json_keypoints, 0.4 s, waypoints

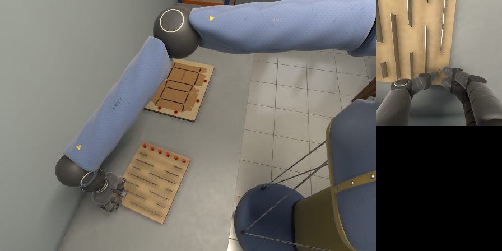R 846 150 39, 1 0 -100, 16 99 0, 11, tips 0 -17 177, 15 16 178, -15 16 178. Base. Camera 495 257 904, 14 -48 -86, -97 -22 -4
{"arm": {"points": [845.0, 150.3, 158.9, 843.7, 134.9, 38.9, 848.7, 165.4, 38.9], "thumb": [0.0, -17.3, 176.9], "index": [15.2, 16.1, 178.0], "middle": [-15.2, 16.1, 178.0]}, "base": [0.0, 0.0, 0.000]}

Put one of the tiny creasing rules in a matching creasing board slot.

{"arm": {"points": [844.2, 150.5, 155.1, 843.1, 136.1, 35.1, 847.7, 164.4, 35.1], "thumb": [0.0, -14.7, 176.8], "index": [15.2, 13.6, 178.0], "middle": [-15.2, 13.6, 178.0]}}
